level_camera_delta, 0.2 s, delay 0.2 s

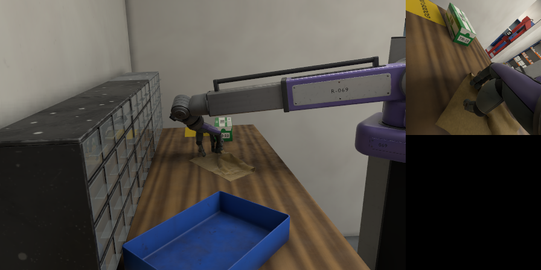R 10 395 1147, 6 100 3, 77 -7 64, 36, tips 15 22 122, 21 73 123, 4 73 123, -12 73 120, -27 74 107. Camera 423, -1 28 96, 100 3 0

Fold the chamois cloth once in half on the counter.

R500514499500501500500t500499500i500500499m500500500r500500500l500500500
